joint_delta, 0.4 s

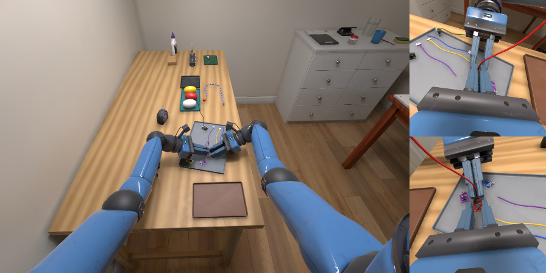R joints 12 45 37 58 -97 77, 660 -152 23, 0 86 -51, 100 0 0, 21. L joints -13 46 36 62 -75 90, 663 -120 37, 0 -88 -48, -100 0 -1, 7. Torso joints 580. Camera 110 -15 707, 69 -13 -72, -18 -98 0

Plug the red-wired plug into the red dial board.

R500503493499502497479 L501512459507513474502
